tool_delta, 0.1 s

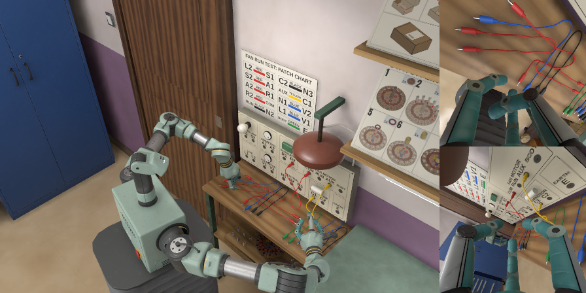R 262 1341 1159, 4 0 100, 0 100 0, 39, tips 0 -28 146, 24 14 146, -24 14 147. L -23 1457 1504, 25 97 8, 93 -26 27, 28, tips 0 -28 103, 16 -10 147, -17 -10 147. Base. Camera 1551, -4 63 78, 100 7 0

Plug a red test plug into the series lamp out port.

R500500500500500500501t500500500i500500500m500499499 L412509497500506475499t500500500i501500500m500500500 B500500500
